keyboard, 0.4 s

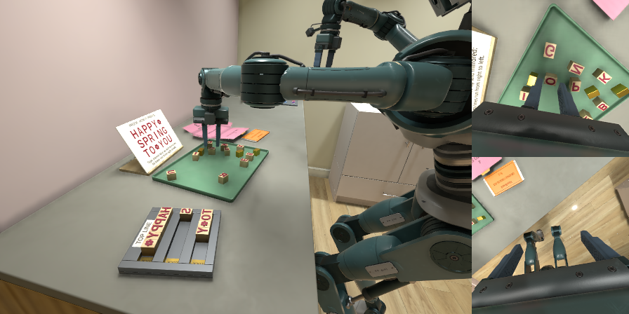R 335 61 919, 0 100 0, 64 0 77, 110. L -74 289 711, 0 100 1, 100 0 -3, 30. Base. Camera 338, 1 43 90, 100 -3 0

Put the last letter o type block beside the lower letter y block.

L> a1 f16 s2
